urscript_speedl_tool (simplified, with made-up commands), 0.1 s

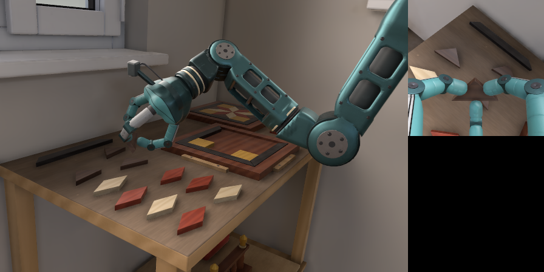R -130 237 687, -65 75 11, 30 12 95, 25, tips 0 -23 136, 18 10 137, -17 10 137. Base. Camera 308, 3 30 95, 100 -8 0

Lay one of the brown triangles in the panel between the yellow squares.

speedl(in_tool([-0.040, 0.041, -0.089, -0.06, 0.72, -1.43]), a=5)
rq_move(237)
set_thumb([0.000, 0.000, 0.000])
set_index([0.000, 0.000, 0.000])
set_middle([0.000, 0.000, 0.000])
set_base([0.000, 0.000, 0.00])
